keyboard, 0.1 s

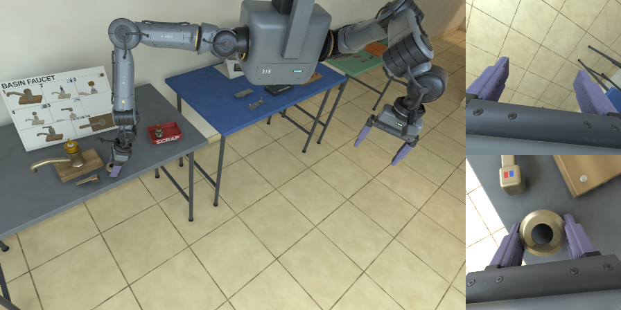R -415 966 812, -39 91 -15, -36 0 93, 57. L 448 499 548, -8 100 -2, -85 -6 52, 94. Base. Camera 993, 8 71 70, 99 -11 0

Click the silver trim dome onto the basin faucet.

R> a1 r20 x10
